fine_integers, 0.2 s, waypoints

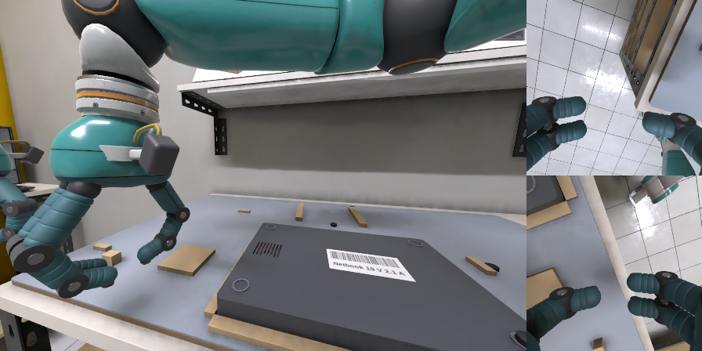R 351 138 857, -7 4 -100, -85 52 8, 22, tips 0 -20 130, 12 19 131, -12 19 131. L 413 382 853, 0 0 -100, 1 -100 0, 47, tips 0 32 129, 12 -31 131, -12 -31 130. Base. Head 0 8. Camera 189 0 976, 99 0 -14, 0 -100 0
35116,13844,85701,15133,-27041,-1005,2173,0,-2004,12997,1152,1862,13075,-1151,1897,13058,41300,38203,85308,31384,79,-14,4651,0,3236,12895,1152,-3136,13105,-1152,-3114,13050,0,0,0,-15,1383

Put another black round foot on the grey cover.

38720,9131,85600,14680,-27346,-833,2208,0,-2022,12994,1151,1861,13067,-1152,1951,13050,41304,38197,85308,31392,82,-23,4657,0,3229,12897,1151,-3189,13081,-1152,-3138,13102,-3,-1,0,-10,1388
